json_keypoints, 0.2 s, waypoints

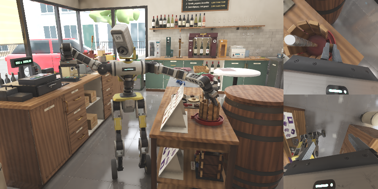R 302 -453 376, 0 0 -100, 0 -100 0, 110. L 542 576 163, -7 52 -85, 99 14 0, 11. Base. Camera 1791 -193 645, -94 17 -28, 18 98 -2
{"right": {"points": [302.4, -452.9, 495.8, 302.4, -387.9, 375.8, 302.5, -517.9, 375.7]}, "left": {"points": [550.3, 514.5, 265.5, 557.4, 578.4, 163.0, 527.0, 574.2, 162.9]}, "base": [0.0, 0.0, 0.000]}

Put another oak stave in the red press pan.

{"right": {"points": [302.7, -452.8, 495.6, 302.7, -387.8, 375.7, 302.8, -517.8, 375.6]}, "left": {"points": [550.2, 514.8, 256.7, 552.2, 577.9, 154.2, 532.4, 575.2, 154.1]}, "base": [-0.1, -0.1, 0.000]}
